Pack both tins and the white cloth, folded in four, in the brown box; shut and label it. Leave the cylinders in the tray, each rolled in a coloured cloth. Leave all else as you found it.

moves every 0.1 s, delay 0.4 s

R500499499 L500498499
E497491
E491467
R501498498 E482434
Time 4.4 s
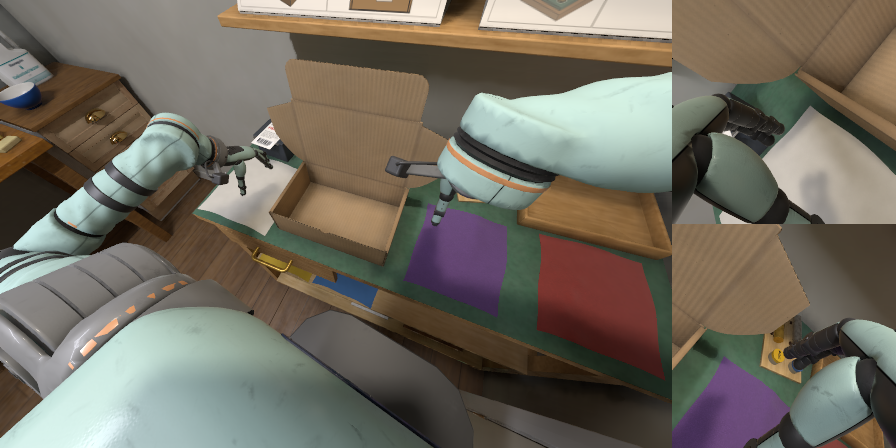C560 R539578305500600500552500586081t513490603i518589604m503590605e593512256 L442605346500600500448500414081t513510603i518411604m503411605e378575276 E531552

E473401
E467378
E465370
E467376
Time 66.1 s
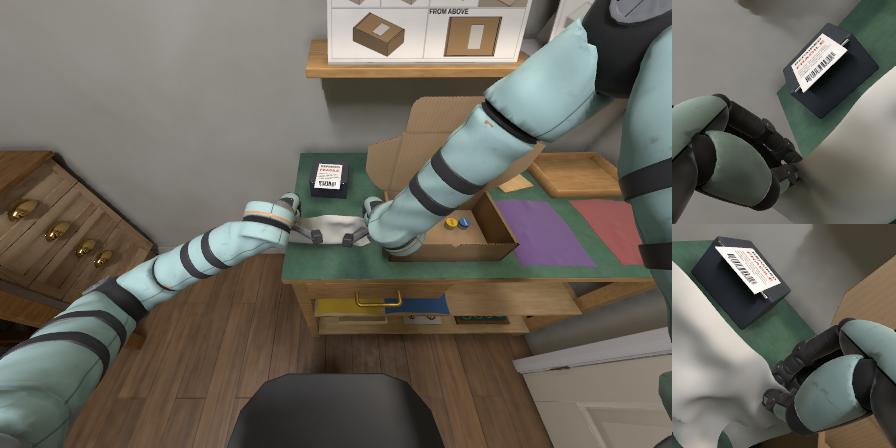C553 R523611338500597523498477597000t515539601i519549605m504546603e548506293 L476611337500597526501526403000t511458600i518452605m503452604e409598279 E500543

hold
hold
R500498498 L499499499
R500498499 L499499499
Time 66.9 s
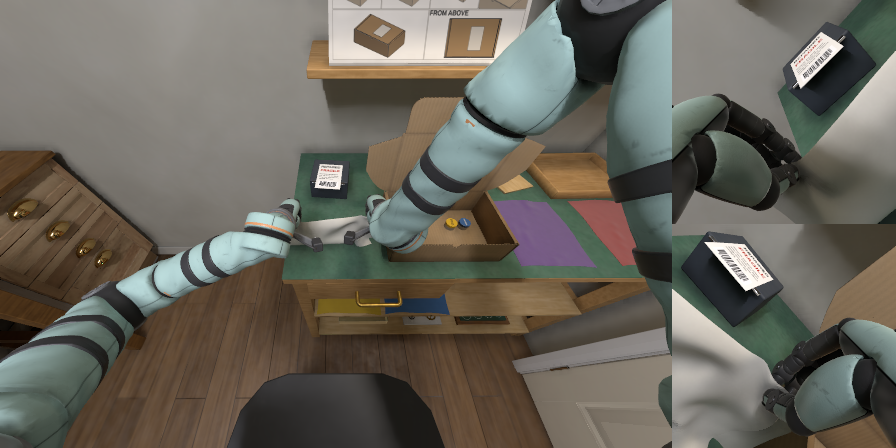C553 R522611338501597523499477597000t515539601i519549605m504546603e546505292 L476612336500596527501527404000t511458600i518452605m503452604e408598279 E500543

hold
hold
hold
R501496502498500500500e508500501 L500495503499500500500
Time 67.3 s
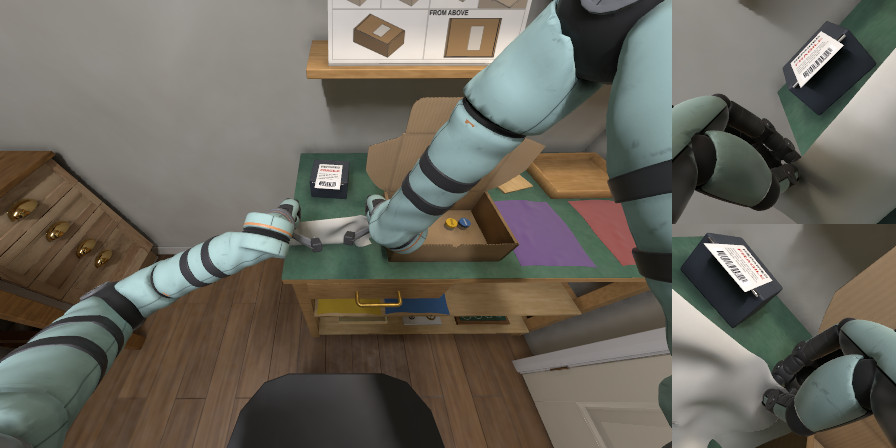C553 R522611338501597524499476597000t515539601i519549605m504546603e546505292 L475612336500596527501527404000t511458600i518452605m503452604e408598279 E500543

R501493505495500500500e514497500 L500491507497500500500
R502490509493500500500e518495499 L501488510495500500500
R502488511491500500500e520495499 L501485513494500500500
R502488512491500501500e517496499 L500485514494500500500
R501488513493500501500e513498500 L499486514495500500500t505480488
R500489514495500501500e511502502 L499488515497500500500
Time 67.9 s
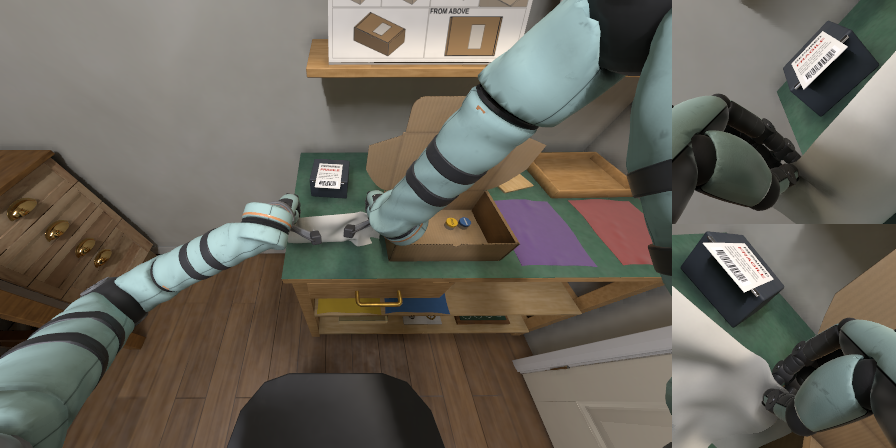C553 R523608340501598517499483599000t515539601i519549605m504546603e551503292 L475609339500597522501522403000t511458600i518452605m503452604e409596281 E500543

R500491514e510504503 L499490515499500500500
R500494509e508506504 L500494509i499522489
R501497501501501500500e507505503 L500498501501500500500
R501500491502502500500e509507504 L500500491502500500500
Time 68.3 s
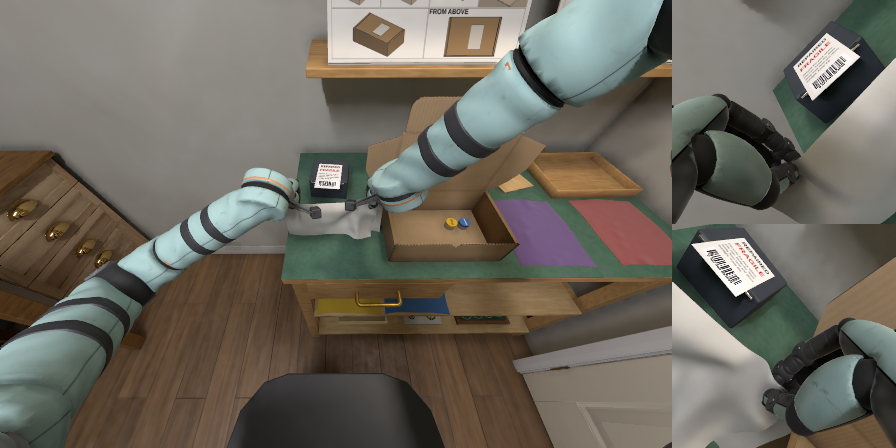C553 R523604347500600506499494600000t515539601i519549605m504546603e557502291 L475604346500599515501515401000t512457600i518450605m503452604e412591287 E500543

R501503483502502500500e512507504 L500503483503500501500
R501505480502502500500e511508505 L499505480503500501500m502510495
R500505480503502500500e509509505 L499506480503500500500i499523489
R500506482503503500500e503508505 L499506482503500500500
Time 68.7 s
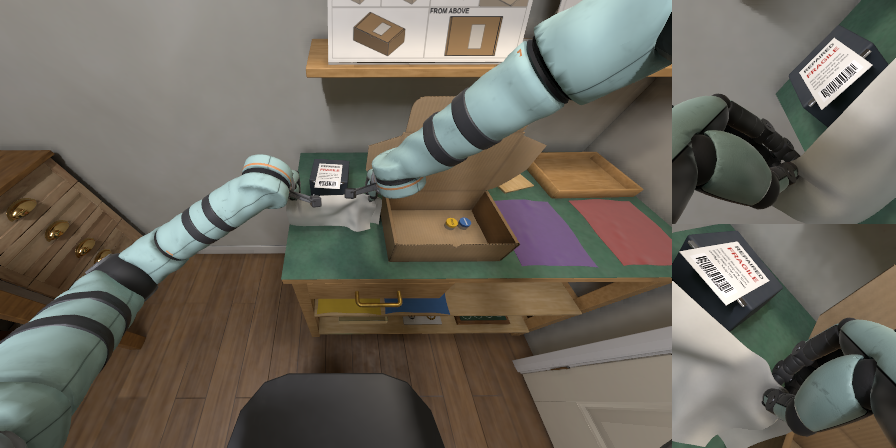C553 R523603347500600506501494600000t515539601i519549605m504546603e561504292 L475603347500599516501516401000t511457600i517450605m502452604e412590287 E500543

R500506484502503500500e498506504 L499506484503500500500
R500504487 L500504487t505480488m500511494
R501503491501501500500 L500503490501500501500
R501501495 L500501494m500512494
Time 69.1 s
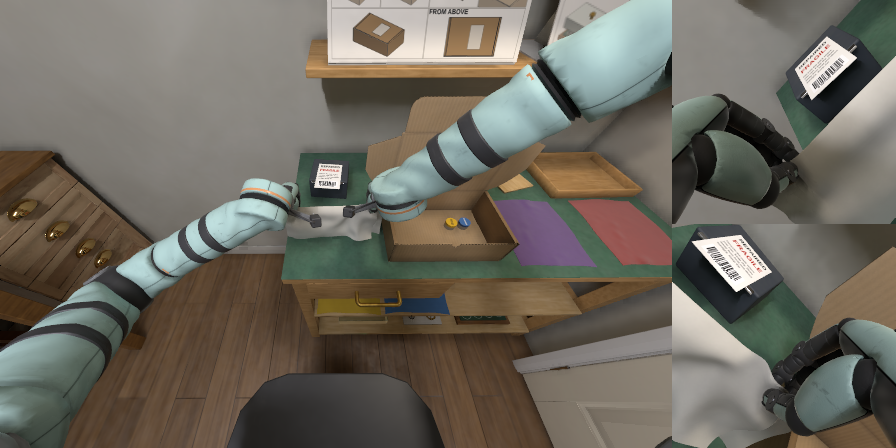C553 R523606340500599510504490599000t515539601i519549605m504546603e564507294 L475606339500598520501520402000t512457600i519450605m504451605e410594283 E500543

hold
hold
R501499499
hold
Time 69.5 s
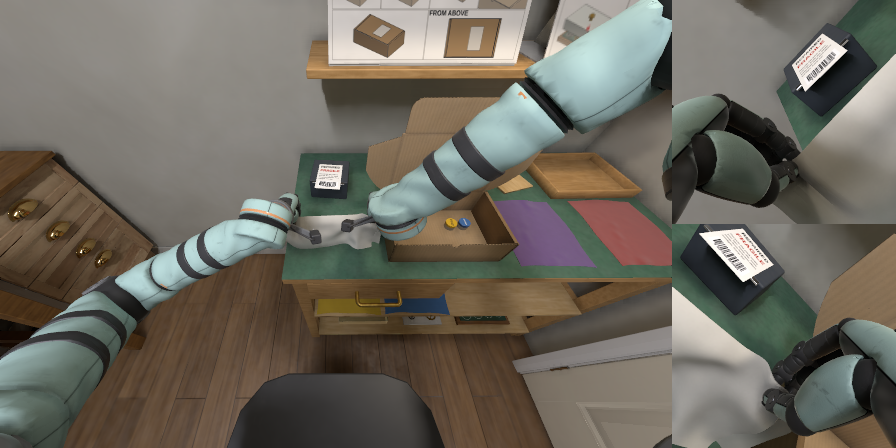C553 R523608336500599512506488599000t515539601i519549605m504546603e563508295 L475608336500597523501523403000t512456600i519450606m504451605e409597281 E500543

hold
hold
hold
hold
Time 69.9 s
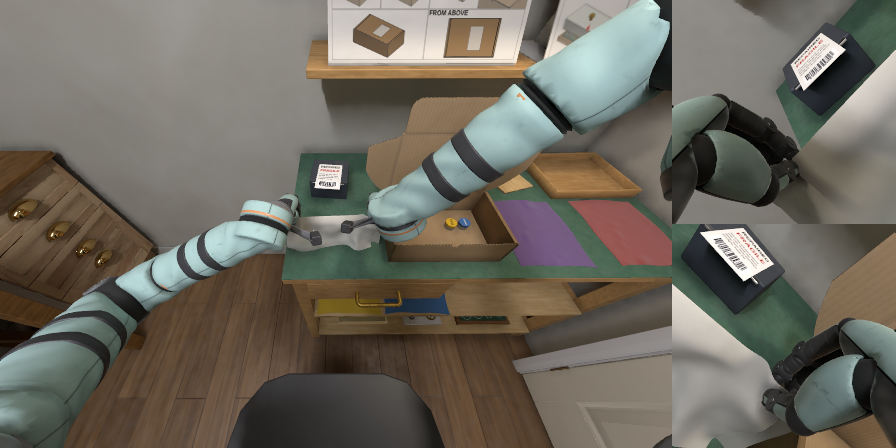C553 R523608336500599512506488599000t515539601i519549605m504546603e563508295 L475608335499597522501522403000t513456600i520450606m504452605e409597280 E500543

Li497523488m500512494
hold
hold
hold
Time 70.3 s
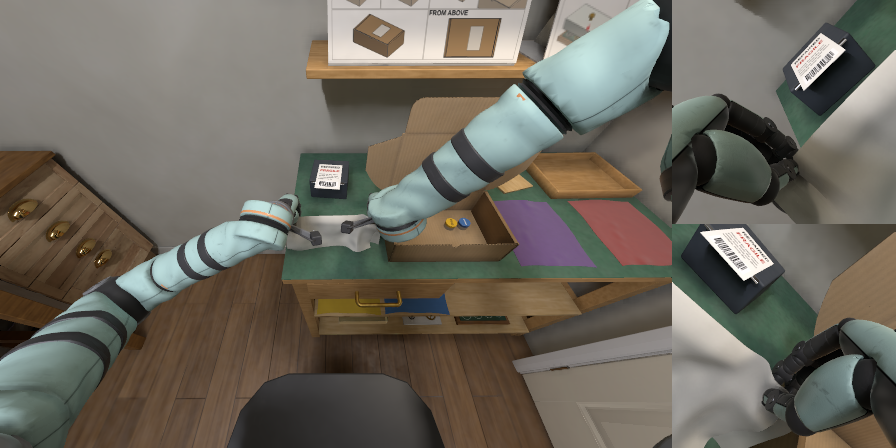C553 R523608336500599512506488599000t515539601i519549605m504546603e563508295 L475608336499597522501522403000t513455599i520450606m504451605e409597280 E500543

hold
hold
hold
hold
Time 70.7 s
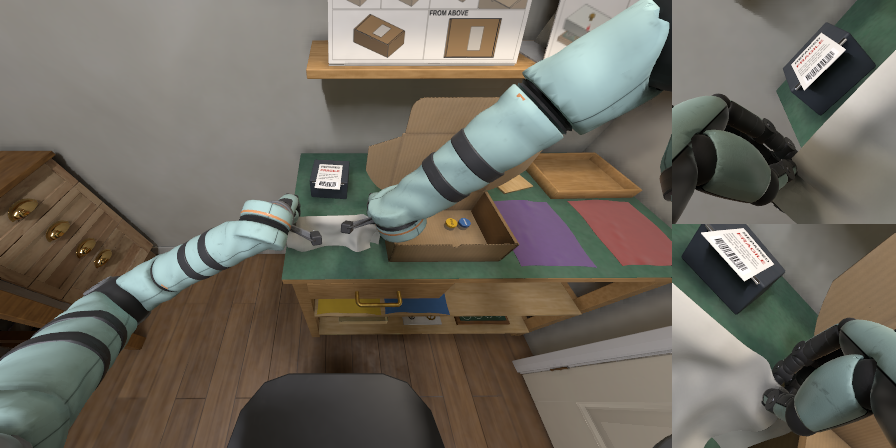C553 R523608336500599512506488599000t515539601i519549605m504546603e563508295 L476608336499597523501523403000t512454599i518450606m503452605e409597281 E500543

hold
hold
hold
Lt505482489
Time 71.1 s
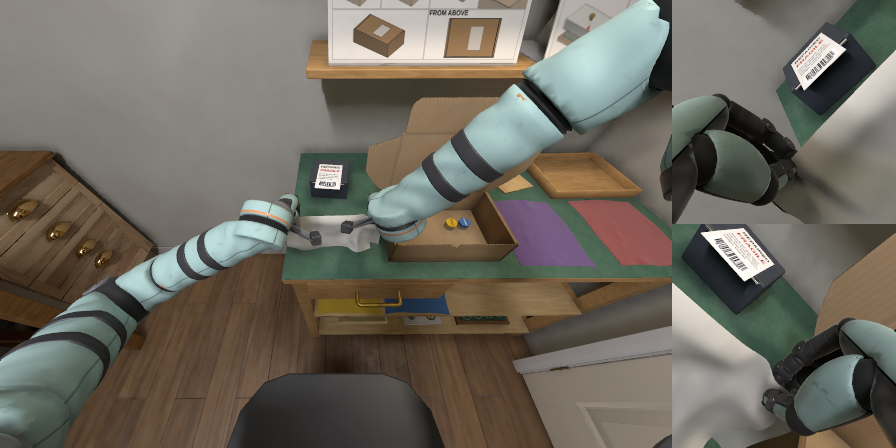C553 R523608336500599512506488599000t515539601i519549605m504546603e563508295 L475608336499597522501522403000t512454599i518450606m502452605e409597281 E500543

hold
hold
hold
Li498524488
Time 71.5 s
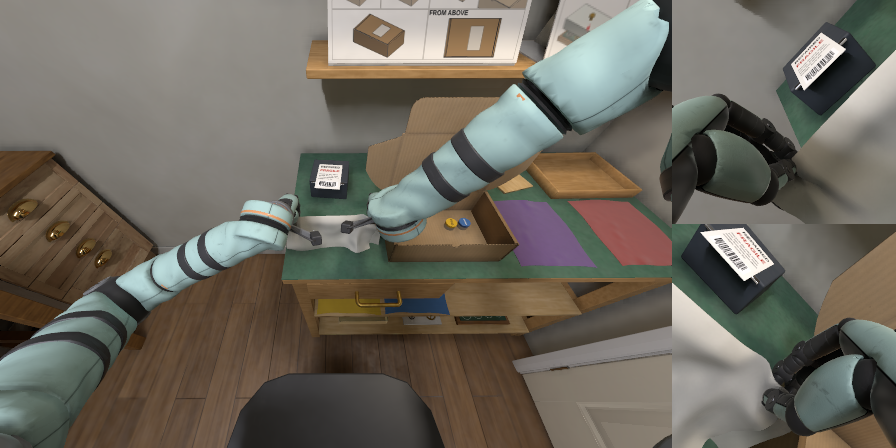C553 R523608336500599512506488599000t515539601i519549605m504546603e563508295 L475608335499597523501523403000t512454599i518450606m502452605e409597280 E500543

hold
hold
hold
hold
